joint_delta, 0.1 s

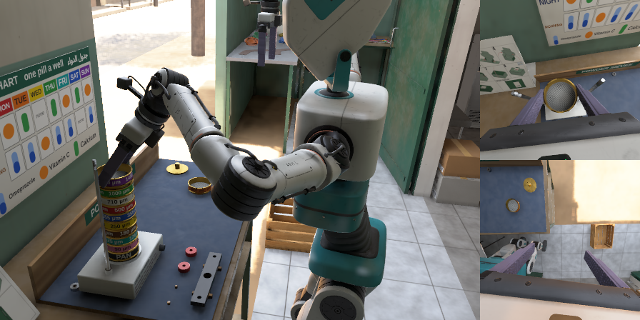R joints 166 52 -138 80 126 -115 17, 373 -415 1279, 0 0 -100, 0 -100 0, 128. L joints 130 73 -105 114 83 -84 49, 505 376 1157, 57 9 -82, 16 -99 0, 81. Torso joints 385. Base. Camera -41 1078 1596, 29 -86 -43, -94 -33 3

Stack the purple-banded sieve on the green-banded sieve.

L493504498506494506503490 B500500500
